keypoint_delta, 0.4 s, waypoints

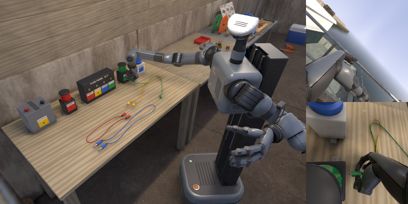R -193 861 1390, -59 81 -7, 78 58 22, 1, tips 15 35 107, 25 59 109, 6 45 63, -14 43 56. L 252 490 429, -98 10 17, 17 1 98, 96, tips 17 13 122, 29 -106 123, 6 -107 125, -18 -107 121. Base. Camera 898, 0 61 79, 100 0 0

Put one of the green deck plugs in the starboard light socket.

R492500508502502501495497499t504509496i499491495m500500500r500499501 L500500500 B500500500
